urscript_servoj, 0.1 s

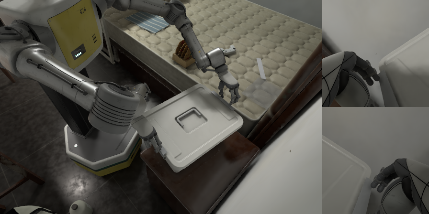R joints 87 28 -117 117 -143 99 -24, 511 -155 224, 29 -12 -95, 80 -52 31, 53, tips 13 16 134, 26 85 136, 7 86 136, -11 44 71. L joints 46 54 -68 85 45 -15 32, 756 246 223, 24 -21 -95, -82 49 -31, 54, tips 13 -16 134, 26 -86 135, 7 -85 135, -11 -43 71. Torso joints 621. Base. Camera 689 -494 993, -24 56 -79, 91 41 1
servoj([1.5135, 0.4886, -2.0428, 2.0386, -2.5002, 1.7319, -0.4210]) # right
rq_move(124) # right
set_thumb([0.013, 0.016, 0.134]) # right
set_index([0.026, 0.085, 0.136]) # right
set_middle([0.007, 0.086, 0.136]) # right
set_ring([-0.011, 0.044, 0.071]) # right
servoj([0.8113, 0.9354, -1.1946, 1.4898, 0.7825, -0.2682, 0.5592]) # left
rq_move(123) # left
set_thumb([0.013, -0.016, 0.134]) # left
set_index([0.026, -0.086, 0.135]) # left
set_middle([0.007, -0.085, 0.135]) # left
set_ring([-0.011, -0.043, 0.071]) # left
set_torso([0.621])
set_base([0.000, 0.000, 0.0000])

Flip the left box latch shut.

servoj([1.5275, 0.4655, -2.0319, 2.0035, -2.4562, 1.7275, -0.4721]) # right
rq_move(125) # right
set_thumb([0.013, 0.017, 0.135]) # right
servoj([0.7579, 0.9118, -1.1136, 1.5292, 0.6719, -0.3498, 0.5706]) # left
rq_move(124) # left
set_index([0.026, -0.085, 0.135]) # left
set_ring([-0.011, -0.044, 0.071]) # left
set_base([0.000, 0.000, -0.0004])
